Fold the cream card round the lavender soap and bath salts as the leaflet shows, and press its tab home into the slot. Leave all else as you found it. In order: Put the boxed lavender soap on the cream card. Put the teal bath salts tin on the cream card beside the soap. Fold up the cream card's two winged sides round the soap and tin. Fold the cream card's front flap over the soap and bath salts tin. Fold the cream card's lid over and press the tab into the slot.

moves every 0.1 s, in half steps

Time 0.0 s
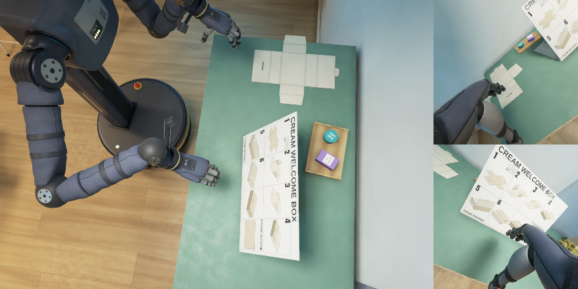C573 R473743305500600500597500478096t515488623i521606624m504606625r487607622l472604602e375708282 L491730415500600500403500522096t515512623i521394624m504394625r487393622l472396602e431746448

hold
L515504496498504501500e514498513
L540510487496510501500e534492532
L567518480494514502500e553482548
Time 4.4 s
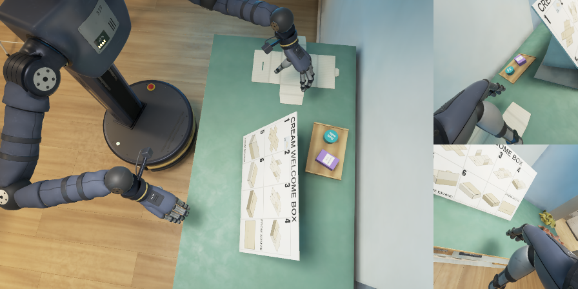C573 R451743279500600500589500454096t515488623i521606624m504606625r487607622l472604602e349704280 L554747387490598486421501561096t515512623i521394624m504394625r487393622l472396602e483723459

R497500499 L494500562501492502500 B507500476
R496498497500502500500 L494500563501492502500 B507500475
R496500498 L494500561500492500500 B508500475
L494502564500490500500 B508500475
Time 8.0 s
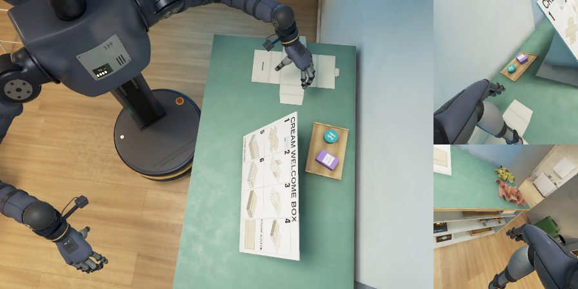C573 R393743245500600500554500416096t515488623i521606624m504606625r487607622l472604602e306707297 L554747389490598486420500560096t515512623i521394624m504394625r487393622l472396602e489723467

R504498500500498500500 L499500518 B501500495
R504498500 L501498514500498500500
R507500500 L500500512 B501500499
R507500500 L499502509500498500500
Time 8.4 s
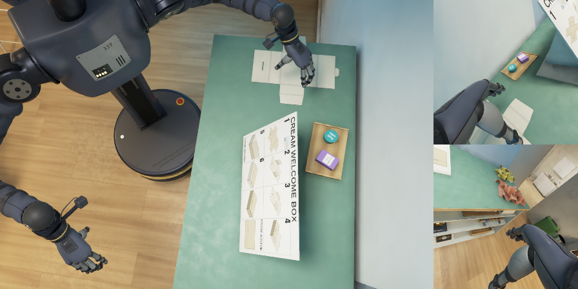C573 R393743244500600500554500416096t515488623i521606624m504606625r487607622l472604602e306708297 L554747391490598486420500560096t515512623i521394624m504394625r487393622l472396602e488724467

R504500500 L500500507
R504500500500498500500 L501500505
hold
L500500500
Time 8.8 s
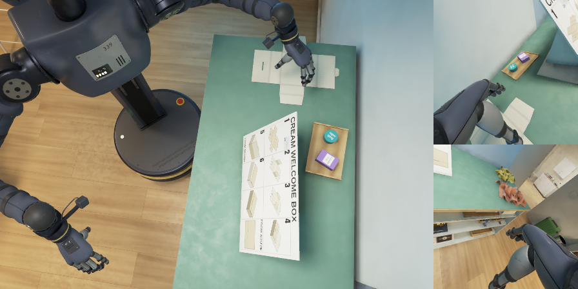C573 R394743244500600500555500416096t515488623i521606624m504606625r487607622l472604602e307708297 L555747392490598486419500559096t515512623i521394624m504394625r487393622l472396602e487724467

hold
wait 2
E512506
E538519
E569535
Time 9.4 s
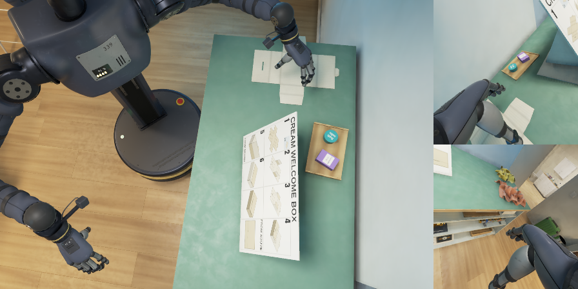C573 R394743244500600500555500416096t515488623i521606624m504606625r487607622l472604602e307708297 L555747392490598486420500559096t515512623i521394624m504394625r487393622l472396602e487724468

E590546
E590546
E568535
hold
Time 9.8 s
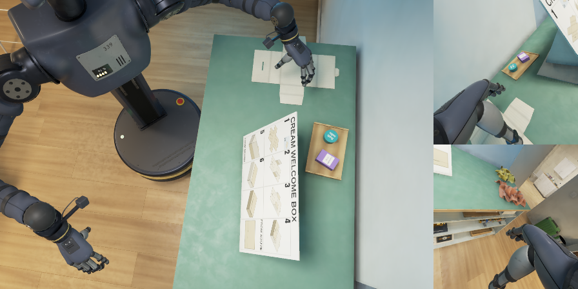C573 R394743244500600500555500416096t515488623i521606624m504606625r487607622l472604602e307708297 L555747392490598486420500559096t515512623i521394624m504394625r487393622l472396602e487724468

hold
hold
hold
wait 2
L503500498t500499500i500501500m500501500r500501500
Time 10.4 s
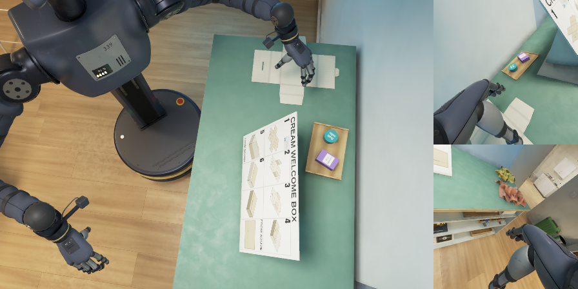C573 R394743244500600500555500416096t515488623i521606624m504606625r487607622l472604602e307708297 L555747392490598486420500559096t515512623i521394624m504394625r487393622l472396602e487724468

L521504489t500496501i500502501r500505500l500503502
L543508475t500482504i500509503m500506501
L563512457t500494501i500504501m500501500
L576516444t500501500i500501500m500503500
